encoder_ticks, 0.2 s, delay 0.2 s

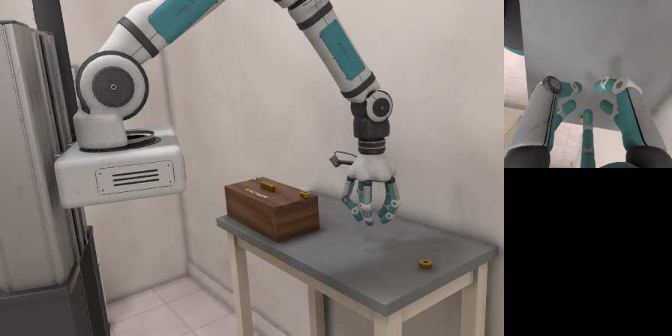R joints -7 45 102 1 34 26, 586 63 92, -1 1 -100, 94 -34 -1, 42, tips 0 -29 146, 28 -9 147, 17 23 146, -17 23 146, -28 -9 147. Torso joints 751. Base. Camera 136 -840 463, 19 95 -24, 97 -21 -8
1974,2556,3210,2057,2429,2338,42,0,-29,146,28,-9,147,17,23,146,-17,23,146,-28,-9,147,751,0,0,2048

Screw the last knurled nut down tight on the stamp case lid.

2067,2655,3090,2047,2445,1880,42,0,-28,146,28,-9,147,17,24,146,-18,24,145,-28,-9,146,751,0,0,2048
